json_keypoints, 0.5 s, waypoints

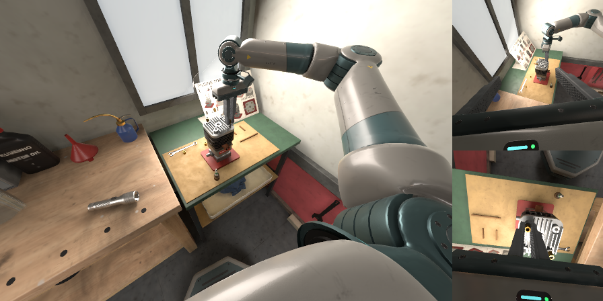R 613 -270 255, 0 0 -100, -14 99 0, 12. L 488 203 650, 47 -71 -53, -84 -55 -1, 128. Base. Head -24 47. Camera 128 -33 644, 62 -28 -73, -41 -91 0
{"right": {"points": [613.0, -270.3, 374.6, 615.2, -286.2, 254.6, 610.6, -254.2, 254.6]}, "left": {"points": [431.4, 287.7, 713.1, 425.9, 162.0, 649.6, 549.6, 243.2, 650.5]}, "base": [0.0, 0.0, 0.000], "head": [-0.427, 0.817]}

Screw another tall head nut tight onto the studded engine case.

{"right": {"points": [612.7, -269.2, 374.7, 602.7, -277.9, 254.7, 622.3, -260.7, 254.7]}, "left": {"points": [431.0, 287.9, 713.1, 425.6, 162.2, 649.5, 549.3, 243.3, 650.7]}, "base": [0.1, 0.0, 0.000]}
